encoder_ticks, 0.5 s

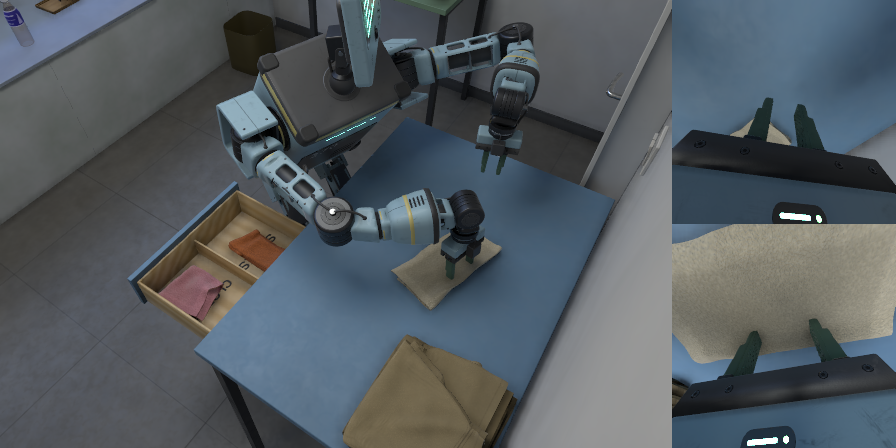R joints 115 -2 -78 62 -109 93 -124, 600 50 823, 11 1 -99, -10 99 -1, 66. L joints 150 63 -104 120 104 -87 7, 450 283 927, 6 -7 -100, 76 65 0, 30. Torso joints 308. Base. Camera 1080 -635 1962, -53 34 -77, 56 83 -3
3358,2021,1160,2750,809,3111,638,66,3749,2765,868,3416,3232,1055,2125,30,308,0,0,2048

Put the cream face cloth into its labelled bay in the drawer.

3358,2020,1161,2750,809,3111,641,65,3749,2765,868,3416,3232,1055,2125,30,308,0,0,2048
